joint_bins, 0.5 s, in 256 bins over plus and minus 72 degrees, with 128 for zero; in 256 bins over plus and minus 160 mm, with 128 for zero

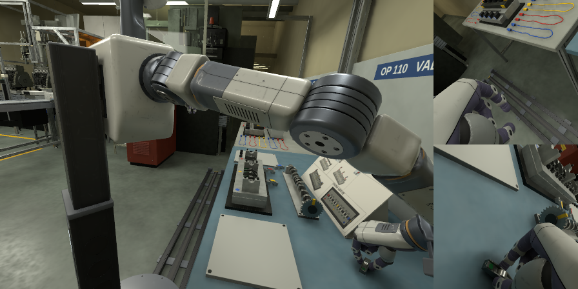R joints 58 80 -98 50 153 -76 -148, 371 -633 877, 25 1 -97, 1 100 1, 1, tips 15 35 124, 16 58 126, 7 44 72, -10 40 64, -21 39 57. L joints 74 78 -69 110 60 -72 52, 545 420 1103, 0 0 -100, -95 -30 0, 0, tips 16 -48 121, 21 -80 125, 6 -43 74, -10 -40 66, -22 -39 59. Torso joints 782. Base. Camera -187 -659 1270, 65 71 -28, 75 -66 7

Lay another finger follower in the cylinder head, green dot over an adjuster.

138 143 136 153 115 132 151 1 129 128 128 128 127 128 128 128 124 128 128 124 128 129 125 128 128 128 128 128 128 128 0 128 128 128 128 128 128 128 128 128 128 128 128 128 128 128 128 128 128 128
